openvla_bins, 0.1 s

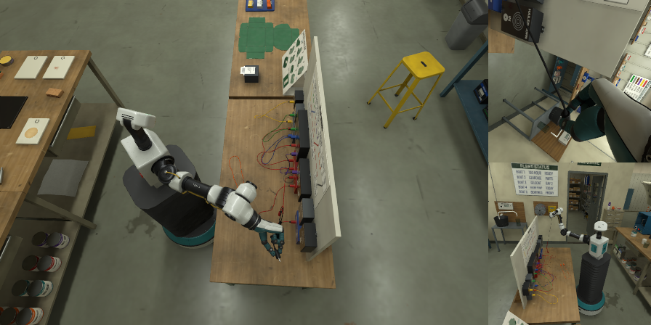R 112 312 917, 26 97 5, 90 -26 36, 2, tips 17 36 124, 15 61 126, 6 45 62, -10 43 56, -22 42 51. Base. Camera 1562, -5 -47 -88

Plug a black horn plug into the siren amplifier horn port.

126 123 115 126 129 104 0 128 128 128 128 128 128 128 128 128 128 128 128 128 128 128 128 128 128
